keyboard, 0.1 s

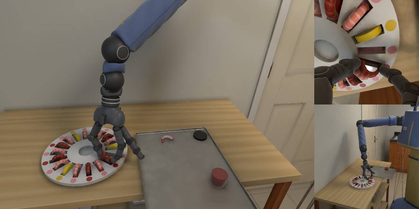R -163 526 567, -10 96 -27, 96 2 -29, 82, tips 0 -23 177, 15 124 157, -15 38 180. Base. Camera 567, 2 49 87, 100 -3 0

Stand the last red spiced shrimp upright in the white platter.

> z5 thumb 0 -4 0 middle 0 7 1
